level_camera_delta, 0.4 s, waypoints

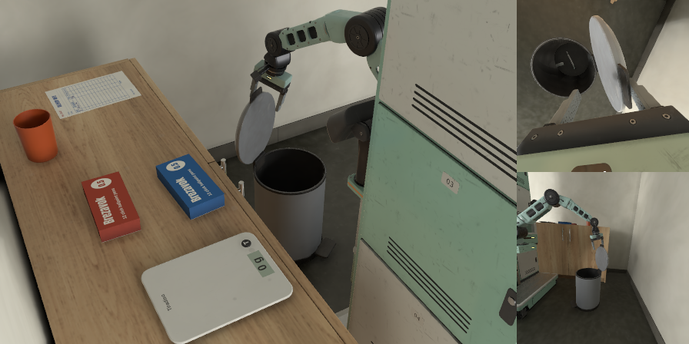R 5 995 1587, -22 97 13, -84 -25 48, 84. Camera 1589, -1 63 78, 100 2 0

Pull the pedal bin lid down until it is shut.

R579537454510500518499
